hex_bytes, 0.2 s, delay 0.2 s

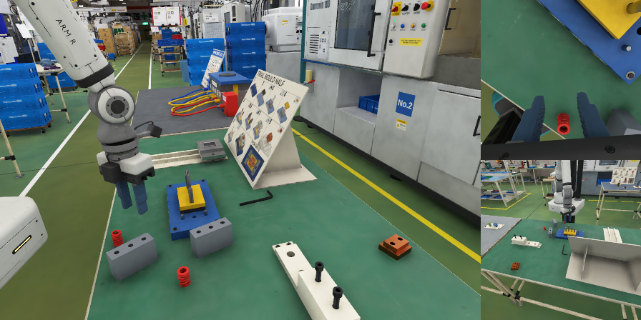R -243 342 552, 1 100 1, 87 0 -48, 37. Base. Camera 405, -2 40 91, 100 4 0

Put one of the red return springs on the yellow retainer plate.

7007C783A8097EA6EAA8D800800800
